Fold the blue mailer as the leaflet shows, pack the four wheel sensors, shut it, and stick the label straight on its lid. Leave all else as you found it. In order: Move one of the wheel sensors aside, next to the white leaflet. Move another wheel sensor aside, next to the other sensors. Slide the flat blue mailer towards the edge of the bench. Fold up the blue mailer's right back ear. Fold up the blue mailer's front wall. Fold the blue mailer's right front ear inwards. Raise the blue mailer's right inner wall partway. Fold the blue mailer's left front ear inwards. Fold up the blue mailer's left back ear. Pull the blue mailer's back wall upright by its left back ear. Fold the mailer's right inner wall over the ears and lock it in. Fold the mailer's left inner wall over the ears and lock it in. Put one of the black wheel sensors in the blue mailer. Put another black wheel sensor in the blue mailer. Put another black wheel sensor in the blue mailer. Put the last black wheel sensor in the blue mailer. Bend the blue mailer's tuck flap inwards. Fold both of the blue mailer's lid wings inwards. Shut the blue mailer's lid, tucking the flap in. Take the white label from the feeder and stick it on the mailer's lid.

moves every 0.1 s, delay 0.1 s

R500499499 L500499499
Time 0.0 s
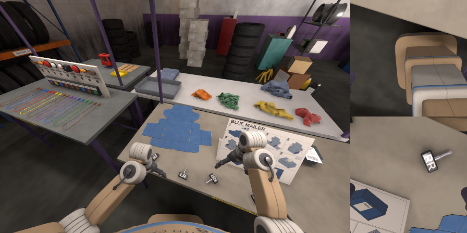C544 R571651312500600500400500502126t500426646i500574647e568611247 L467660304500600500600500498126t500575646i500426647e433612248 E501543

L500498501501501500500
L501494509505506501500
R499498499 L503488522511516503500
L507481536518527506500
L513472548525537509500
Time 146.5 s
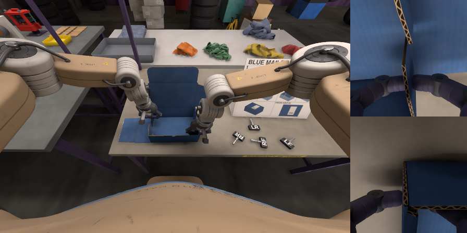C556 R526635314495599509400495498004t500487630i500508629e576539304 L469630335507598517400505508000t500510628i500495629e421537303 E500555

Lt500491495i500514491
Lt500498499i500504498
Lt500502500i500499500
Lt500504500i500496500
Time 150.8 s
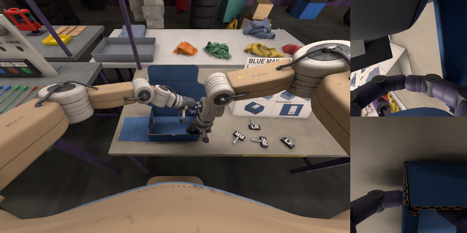C555 R526633315495599509400495498004t500488630i500508629e576538304 L534613334584553511446582519000t500503628i500491631e428560300 E500555

L498513498t500506501
L498512498i500504499
hold
hold
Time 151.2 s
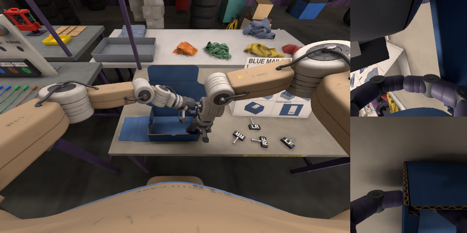C555 R526633315495599509400495498004t500488629i500508630e576538304 L534613335584554511445581519000t500502627i500490630e429560300 E500555

Lt500507502
L498512498i500504499
L497514498
L497515498i500503500
L497515498t500508503
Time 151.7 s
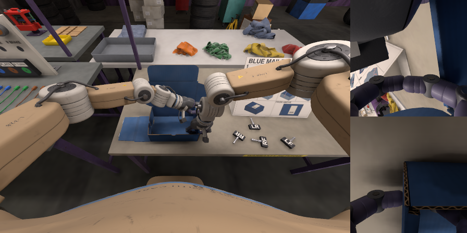C555 R526633315495599509400495498004t500488629i500508630e576538305 L534613335584554511445581519000t500502626i500489629e429560300 E500555

hold
Lt500509503i500503500
hold
hold
L497516498
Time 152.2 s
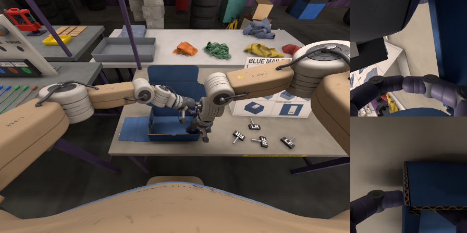C555 R526633315495599509400495498004t500488629i500508630e576538305 L534613335583554511445581519000t500501626i500489629e429560301 E500555

L496518498i500503500
Lt500510503
Li500503500
hold
hold
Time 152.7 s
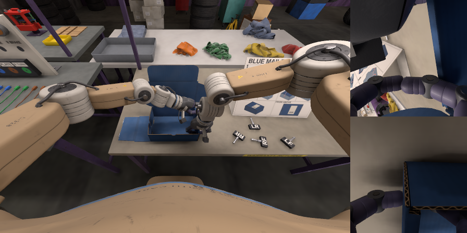C555 R526633315495599509400495498004t500488629i500508630e576538305 L534614335583554511445581519000t500500624i500488629e429560301 E500555

Rt500507496i500489494 L498508498
Rt500501500i500499500 L500499498
Rt500498500i500502500 L502489498
R499496499t500499500i500501500 L499482498499500498500i500502500
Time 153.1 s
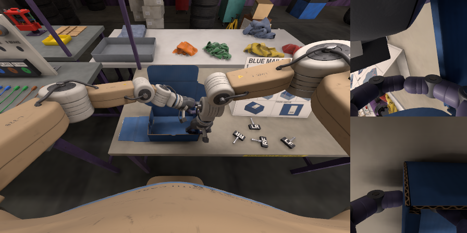C555 R526633314495600508400495498005t500487629i500509631e576538304 L534613334583555510444581518000t500505625i500490629e429559300 E500555

R500485499t500497500i500502499 L480479496499500502500t500507503i500496501
R500473498t500496500i500505499 L459480494498499507500t500514503i500486502e467476504
R500467498t500482500i500519499 L448483493497499510500t500519501i500480501e462473501
R499467499t500481503i500522502 L446485493497499511500t500515500e464473498
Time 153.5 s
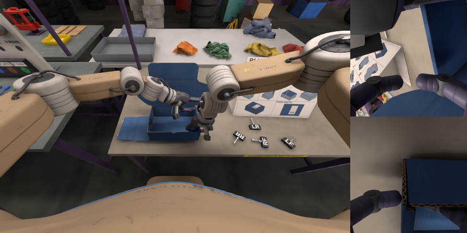C556 R526625314494599509400495498014t500483629i500514630e577534303 L523605333579560510439578516020t500520630i500483631e421553301 E500555

R499468499t500487503i500516502 L447487494497499511500t500507500e468474496
R501469499t500495501e501475496 L445490494497499511500e468475493
R501480499e500481497 L446492493497499510500i500499500
R496492500t500500499e494491499 L444493492497499511500
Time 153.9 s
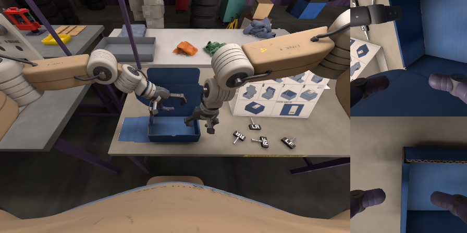C556 R526613314495599509400495498049t500466632i500532632e578524302 L500601330569572509428568511043t500530630i500471630e405542299 E500555

R477499504499500499500e472497501 L445496492497500511500t500499499
R458503508499500498500e450501501 L445499493497499511500i500501500
R454519508499500497500 L446503492497499511500t500498500
R462535507 L446505491497499512500t500499500
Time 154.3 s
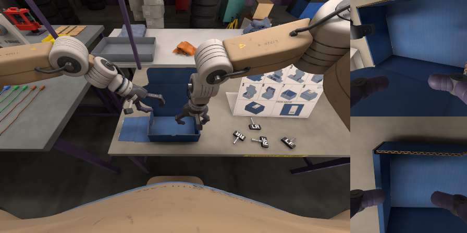C556 R514614317497600507400497498049t500466631i500532632e567521302 L477600328558581508418557507042t500530630i500471630e392535293 E500555

R479538503 L448510491497499512500
R494532501 L449514491497499512500
R501528499 L453519491497499512500
R502527498 L453524491497498512500
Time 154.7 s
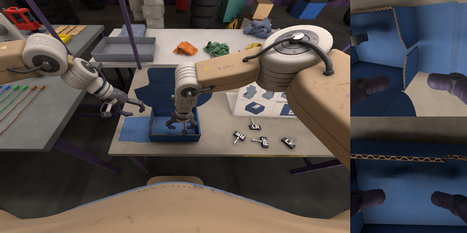C556 R507629318498600507400498498049t500466631i500533632e554532302 L455606324544590505410544504040t500529630i500472630e384532287 E500555

R501520499500500500500 L458530491497498512500e495502495
R501513499 L463535491497499512500e499506500
R501510499 L468540492497499512500
R501508499 L474540492497499510500
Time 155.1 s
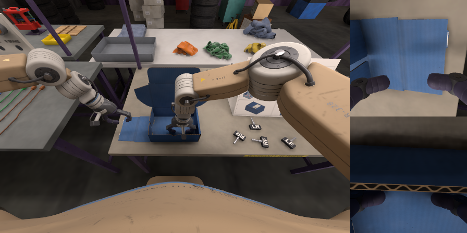C556 R507637318498600507400498498049t500466631i500533632e553539302 L437620321528596502404528500040t500529630i500472630e381534284 E500555

R502505499 L485525494499499507500
hold
Rt500501502
L502498500500500500500
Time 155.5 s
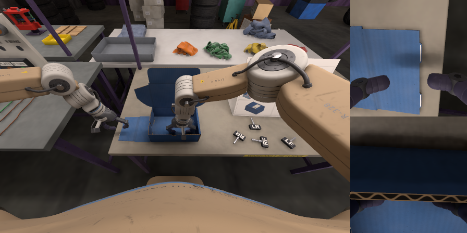C555 R507638319498600507400498498050t500466630i500533631e553540302 L431629319521598500402521499040t500529630i500472630e381539285 E500555

Rt500501503i500500502
Ri500500502 L501500499
R501505499t500500503 L503507499
Rt500500503 L505514500
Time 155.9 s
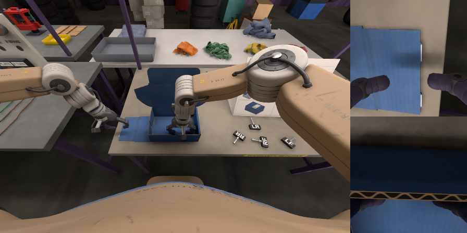C555 R507638319498600507400499498050t500467630i500533631e552540302 L431630319521598500402521499040t500529630i500472630e381539285 E500555

R501506499i500500502 L506517500
L505516500
Rt500500504 L504509499
L503502500
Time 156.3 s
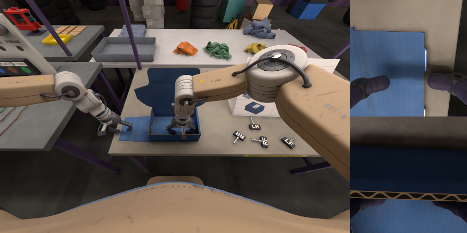C555 R507638319499600507400499498050t500467630i500533631e552540302 L433637320521598500402521499040t500529630i500472630e384543287 E500555

Rt500499504 L507499499
Ri500499503 L511499499
L509499499t500500501
Rt500499504 L506498499500501499500
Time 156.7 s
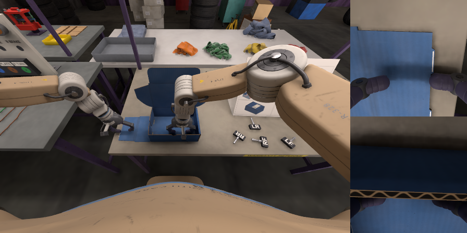C555 R507638319499600507400499498050t500467631i500533632e552540302 L435637320520598500402520499043t500532630i500472630e385544288 E500555

L504495499t500496500
L504492499t500494500
L504487500t500493499
L505484500t500492498
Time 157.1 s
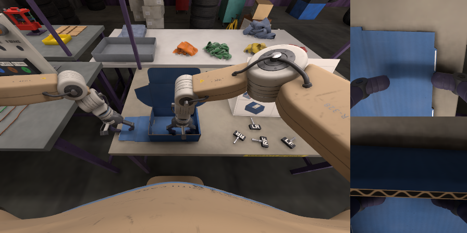C555 R507638319499600507400499498049t500466631i500533632e552540302 L436635320521598500402521499045t500533632i500472630e385543288 E500555

L508482500
Ri500501502 L511480499t500491497
L515479499t500490497e506487506
L518479499t500490497
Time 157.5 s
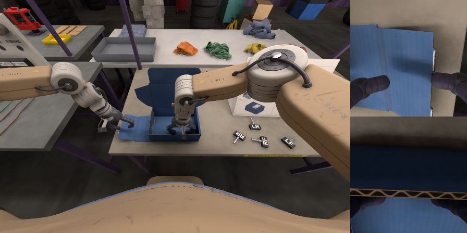C555 R507638319499600507400499498049t500466631i500533632e553540302 L437628320520598500402520499044t500532631i500472630e385540288 E500555

L522480499t500490497
L521482499t500490497
L508484499500500498500
L490488500500500497500t500499501
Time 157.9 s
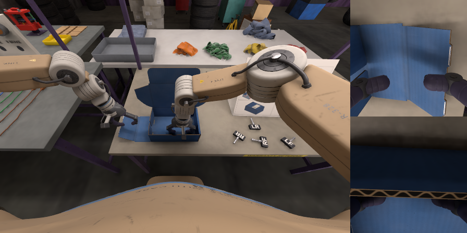C555 R507638319499600507400499498049t500467631i500533632e552540302 L444621320521598500402521499034t500523628i500472630e388535291 E500555

L476499499500500490500t500505502
L470513499500500484500t500507502
Rt500498504i500500501 L474523499500500481500
L481527499500500482500
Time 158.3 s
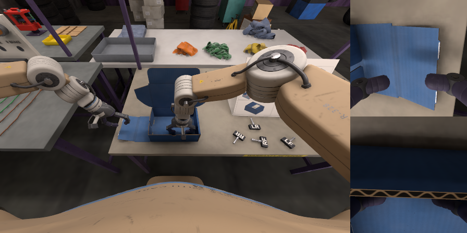C555 R507638319499600507400499498049t500467631i500533632e552540302 L434623320536593500407536499039t500527629i500472630e378537282 E500555

L491525499500500488500
L500519500501500495500
L511512500501500497500
L518504499
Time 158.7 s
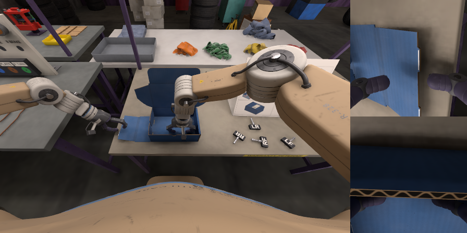C555 R507638319499600507400499498049t500467631i500533632e552540302 L432633320550586500414550499040t500528630i500472630e374545277 E500555

Rt500498504 L520498499
L520493499
L518483499
L516472499500500501500e503485507
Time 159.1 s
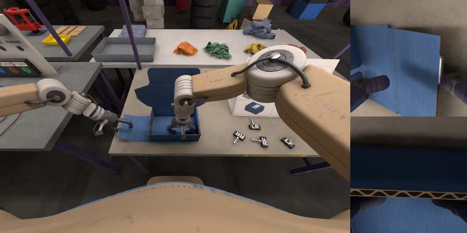C555 R507638319499600507400499498049t500467631i500533632e552540302 L440632320551586500414551499040t500529630i500472630e376547279 E500555

L515468499500500502500
Rt500498503 L516467500500500502500
L520470500500500499500t500499500
L524473499500500495500
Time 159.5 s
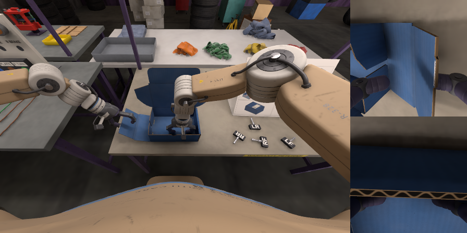C555 R507638319499600507400499498049t500467631i500533632e552540302 L446619320550587501413550499041t500529630i500472630e377540281 E500555

L526475499500500493500
L527477499499500492500
L530480499499501493500
Ri500501502 L532485499500501494500t500498500
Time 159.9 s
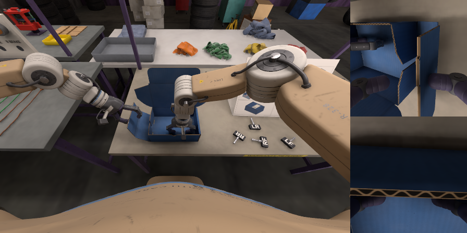C555 R507638319499600507400499498050t500467631i500533632e552540302 L457609320558582500418558499041t500529630i500472630e378538282 E500555

L534487499500500495500
L533489499500500495500
L534494499500500496500
L535499499e519503514
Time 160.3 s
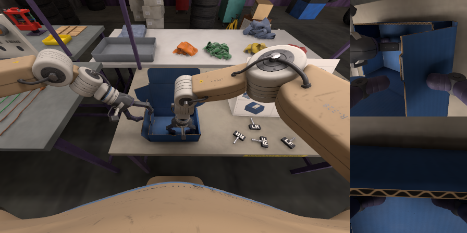C555 R507638319499600507400499498050t500467631i500533632e552540302 L471604320563577500423563499039t500528630i500472630e383539286 E500555

L535503500t500500501e522503515
L530504500t500506502i500494503e522503515
L505499499501499503500t500512509i500490508
L477492499501500506500t500513509
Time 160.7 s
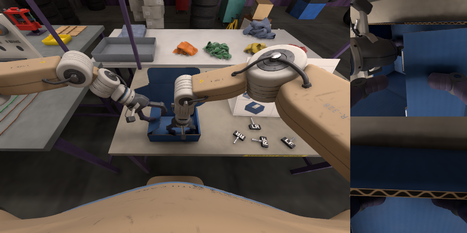C555 R507638319499600507400499498050t500467631i500533632e552540302 L483605320564577500423564499045t500530631i500469632e392540293 E500555

L462491499500500507500t500510506
L460494499500500507500t500505501
L460495499500500506500t500501498
L460494499500500507500t500498496
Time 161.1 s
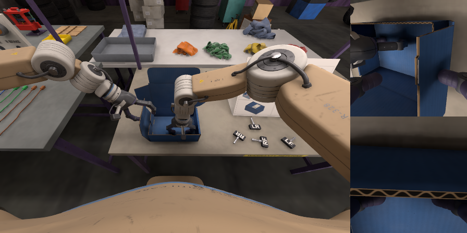C555 R507638319499600507400499498050t500467631i500533632e552540302 L468602320556583501417556499064t500542639i500461638e386535289 E500555

L461492499499500508500t500496498
L461491499499500507500t500497501
Ri500501503 L463497499500501505500e486490486
L462505499500501504500
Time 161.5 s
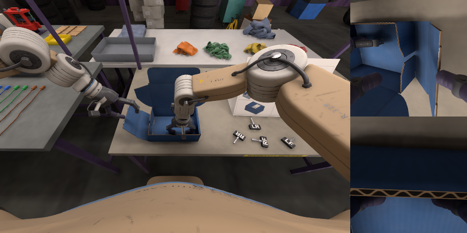C555 R507638319499600507400499498050t500467631i500533632e552540302 L450600320548588500412548499061t500539637i500461638e379531283 E500555

Rt500498503 L463508500
L463509500500500502500
L463510499500500502500
L466509498500500502500
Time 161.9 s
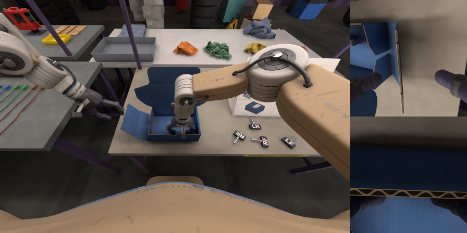C555 R507637319499600507400499498050t500466631i500533632e552539302 L434603320545589500411545500060t500539638i500461638e373530276 E500555

L479505499
Rt500499503
Ri500502502
hold
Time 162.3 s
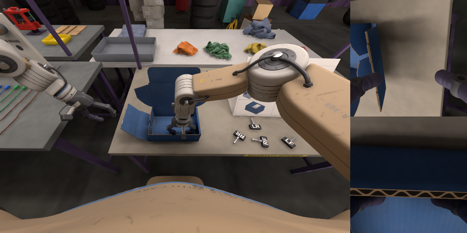C555 R507637319498600507400499498050t500466631i500533632e553539302 L426606320545589500411545500060t500539638i500461638e370532272 E500555

hold
Rt500499503
hold
Ri500502503 L502499500
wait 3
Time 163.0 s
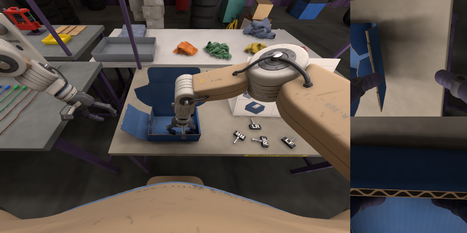C555 R507637319498600507400499498050t500467631i500533632e553539302 L427606320544590500410544500060t500539638i500461638e371532273 E500555

L508514496
L514530493500500499500
L517537492500500498500
L518535493500499497500
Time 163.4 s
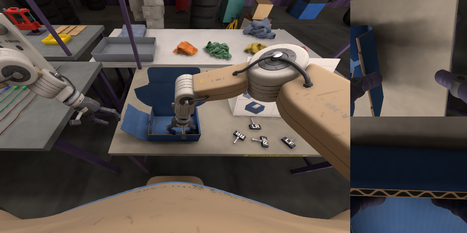C555 R507637319498600507400498498050t500467631i500533632e553539302 L430614318545589500411545499060t500539638i500461638e371535274 E500555

Ri500503503 L522519494500499497500e505509506
Rt500500503 L527501496501500497500e506502508
L530491497501500496500
L530491496500500494500
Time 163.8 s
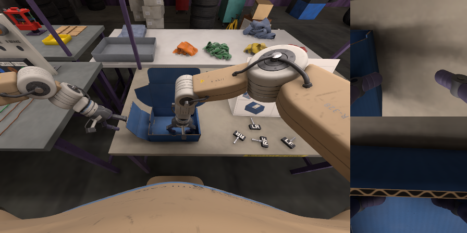C555 R507638319498600507400498498049t500467631i500533632e553540302 L440621317549587500413549499060t500539638i500462638e373540276 E500555

R501506498i500503502 L530491496500500492500
L530493495500500491500
L531494495500500492500
L531495494500500495500
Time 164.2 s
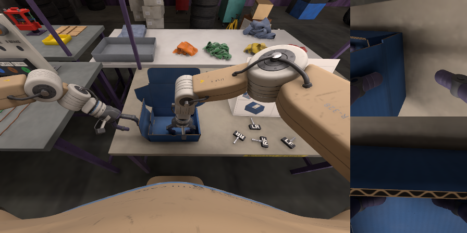C555 R507638319498600507400499498050t500467631i500533632e552540302 L453618315559581500419559499060t500539638i500462638e375542278 E500555

Rt500499503 L532495495
L533496496
L533497498501500503500
Ri500502503 L533499499501500506500e528495525
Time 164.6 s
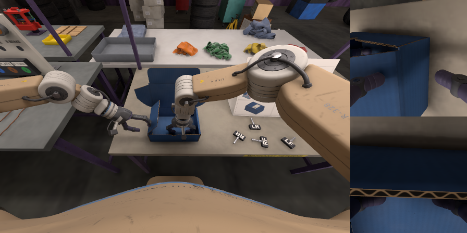C555 R507638319499600507400499498050t500467631i500533632e552540302 L466617314561580500420561499056t500539638i500465637e379545283 E500555

L526502499500500506500i500496502
L517505499500500505500t500498498i500503494
Rt500498502 L508505499500500504500t500495494
Ri500502502 L503505499500500504500t500495494i500504494
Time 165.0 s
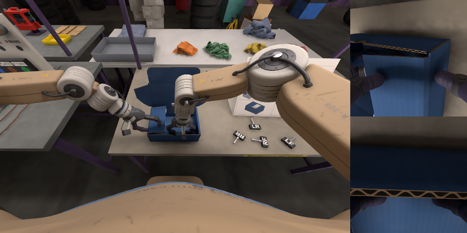C555 R507637319498600507400498498049t500467631i500533632e552539302 L475618314554584500416554499056t500538637i500465635e389543291 E500555

L502507500500500508500t500500501i500506497
L503510500500500512500i500506499
Rt500499503 L503512499500500514500i500506500
L501512499500500514500i500505500
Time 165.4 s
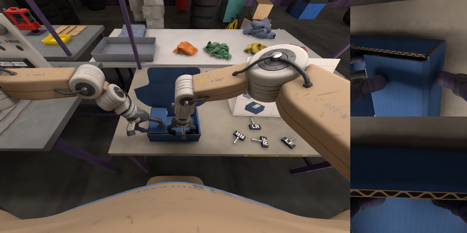C555 R507637319498600507400498498050t500467631i500533632e552540302 L475621314544590500410544499053t500538636i500468631e395542295 E500555

L500511499500500512500t500493497i500505498
L499510499500500510500t500493497i500503499
Ri500502503 L498508499500500509500t500494495i500505498
L498507499501500507500t500497497i500505499
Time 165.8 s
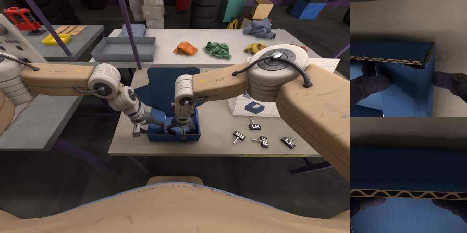C555 R507637319498600507400498498050t500467631i500533632e552539302 L475626314529596500404529499044t500532634i500472630e405541299 E500555

L498507499501500506500
L497507499501500506500t500499499i500504500
L497507499501500505500t500498498
L497506499502500505500t500495498i500505500
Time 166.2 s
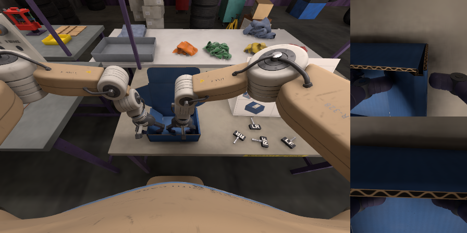C555 R506637319498600507400498498050t500467631i500533632e552539302 L473629314520598501402520499038t500530631i500475629e411541301 E500555

L497506499503500505500
L498504499502500504500i500504500
Rt500498503 L499502499501500502500t500497500i500504500
Li500505499
